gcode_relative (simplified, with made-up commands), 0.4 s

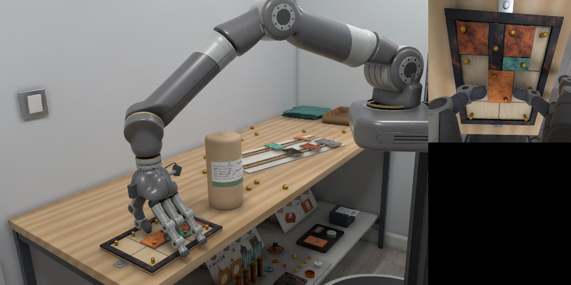R 637 374 21, -2 0 -100, -90 44 2, 49, tips 0 -37 158, 30 119 162, 0 35 161, -30 119 162. Base. Camera 268 1203 510, 24 -93 -28, -97 -23 -5

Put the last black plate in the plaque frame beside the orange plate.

G91 G1 X-3.0 Y-33.0 Z52.9 A0.0 B-0.1 C-9.5 S48.7
M100 (index) 0.0 2.1 -2.4
M100 (ring) 0.0 0.9 -1.4
